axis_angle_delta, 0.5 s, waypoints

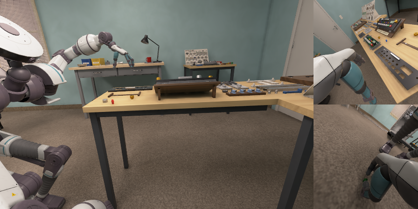R 438 -125 17, -4 0 -100, -98 -22 4, 11, tips 24 36 133, 26 81 135, 8 54 93. L 521 573 919, 0 0 -100, -100 0 0, 119, tips 22 14 152, 30 -130 154, 6 -130 154. Base. Camera 902 -558 969, -11 94 -31, 99 9 -5

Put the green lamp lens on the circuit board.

right position: 0.0 0.0 0.0; rotation: 0.47 0.88 0.04 0.5; gripper: 0.1; thumb: 0.0 0.5 0.0; index: 0.1 -0.9 0.0; middle: 0.0 0.0 0.0
left position: 0.0 0.0 0.0; rotation: 0.85 0.48 -0.23 0.3
base: 0.0 0.1 0.0
